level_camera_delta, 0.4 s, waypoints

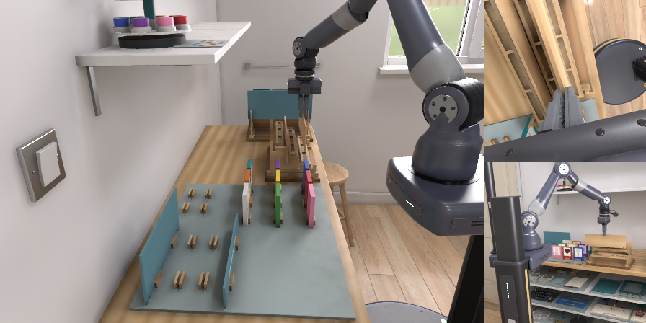R 205 367 1241, 0 100 -1, 100 0 -8, 4. Base. Camera 581, -1 40 91, 100 2 0

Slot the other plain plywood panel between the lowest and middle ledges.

R492548534501500501496 B500500500
